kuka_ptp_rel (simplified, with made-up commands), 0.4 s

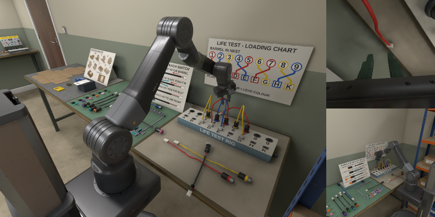R joints 3 56 60 -3 41 126, 773 -110 123, 38 -5 -92, -73 59 -34, 28. Torso joints 466. Base. Camera -144 -414 605, 65 56 -51, 65 -76 -2

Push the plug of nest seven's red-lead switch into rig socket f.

PTP_REL {A1 4.61, A2 -0.59, A3 -4.94, A4 12.69, A5 14.14, A6 -11.22}
